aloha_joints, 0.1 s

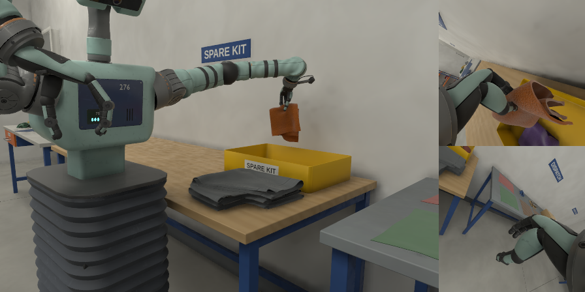R joints -32 130 39 108 155 -41 -23, 463 -251 302, 6 7 -100, 64 76 9, 47, tips 13 10 105, 18 69 105, 4 69 105. L joints -48 100 48 49 113 -129 147, 141 815 283, 0 0 -100, 87 -48 0, 0, tips 1 -25 103, 17 -34 102, 4 -41 106. Torso joints 250. Base. Camera 909 -441 349, -67 72 -16, 73 68 0
[-0.838, 1.737, 0.829, 0.862, 1.973, -2.245, 2.558, 0.00, 0.001, -0.025, 0.103, 0.017, -0.034, 0.102, 0.004, -0.041, 0.106, -0.556, 2.277, 0.679, 1.884, 2.700, -0.716, -0.399, 0.58, 0.013, 0.010, 0.105, 0.018, 0.069, 0.105, 0.004, 0.069, 0.105, 0.250, 0.000, 0.000, 0.000]

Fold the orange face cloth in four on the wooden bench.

[-0.749, 1.719, 0.799, 0.867, 1.946, -2.290, 2.575, 0.00, 0.017, -0.060, 0.088, 0.014, -0.018, 0.092, 0.004, -0.028, 0.098, -0.554, 2.276, 0.678, 1.884, 2.699, -0.718, -0.397, 0.58, 0.013, 0.009, 0.105, 0.018, 0.069, 0.105, 0.004, 0.069, 0.105, 0.249, 0.000, 0.000, 0.000]
